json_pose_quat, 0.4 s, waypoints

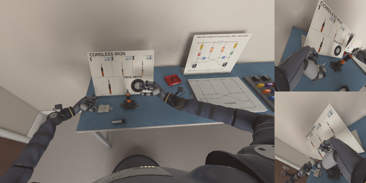R 493 -90 169, 7 100 -1, 100 -7 1, 44, tips 15 17 124, 21 76 125, 4 76 125, -13 77 122, -27 79 110. L 494 184 66, -7 -94 -33, -100 7 0, 14, tips 18 -26 106, 17 -67 107, 6 -44 74, -10 -40 66, -22 -39 60. Base. Head -8 53. Camera 123 -11 641, 60 -9 -80, -14 -99 0
{"right": {"position": [0.493, -0.090, 0.169], "rotation": [0.477, -0.518, -0.489, -0.516], "gripper": 0.044, "thumb": [0.015, 0.017, 0.124], "index": [0.021, 0.076, 0.125], "middle": [0.004, 0.076, 0.125], "ring": [-0.013, 0.077, 0.122], "little": [-0.027, 0.079, 0.110]}, "left": {"position": [0.494, 0.184, 0.066], "rotation": [0.422, 0.557, -0.598, 0.394], "gripper": 0.014, "thumb": [0.018, -0.026, 0.106], "index": [0.017, -0.067, 0.107], "middle": [0.006, -0.044, 0.074], "ring": [-0.010, -0.040, 0.066], "little": [-0.022, -0.039, 0.060]}, "base": [0.000, 0.000, 0.000], "head": [-0.142, 0.920]}

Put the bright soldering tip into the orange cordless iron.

{"right": {"position": [0.498, -0.008, 0.113], "rotation": [0.481, -0.516, -0.483, -0.518], "index": [0.021, 0.077, 0.125], "little": [-0.027, 0.080, 0.110]}, "left": {"position": [0.493, 0.157, 0.038], "rotation": [0.439, 0.545, -0.588, 0.406], "thumb": [0.017, -0.026, 0.106], "index": [0.017, -0.068, 0.107], "little": [-0.021, -0.039, 0.059]}, "head": [-0.141, 0.918]}
